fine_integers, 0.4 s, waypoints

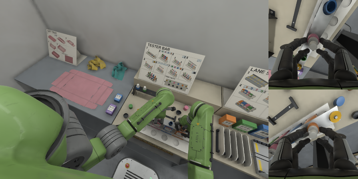R 425 -152 144, 0 1 -100, -48 -88 -1, 30, tips 18 -23 147, 18 23 147, -18 18 147, -18 -17 146. L 436 16 144, 0 0 -100, -91 -41 0, 31, tips 19 23 147, 18 -24 147, -18 -18 147, -18 17 146. Base. Camera 100 29 852, 55 24 -80, 40 -92 0
42537,-15195,14388,-30400,7681,21,2983,1839,-2277,14691,1842,2306,14720,-1842,1811,14651,-1842,-1717,14649,43601,1622,14418,-26375,17011,-25,3115,1850,2322,14719,1842,-2392,14747,-1842,-1798,14666,-1842,1730,14640,0,0,0

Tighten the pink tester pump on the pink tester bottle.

42842,-14782,14339,-29160,11519,39,1024,1839,1211,12906,1842,-2311,11967,-1842,-2319,11989,-1842,2455,11892,44106,1717,14298,-24022,20295,67,1027,1853,-1552,12630,1842,2755,11443,-1842,2648,11660,-1842,-2778,11642,1,-3,1
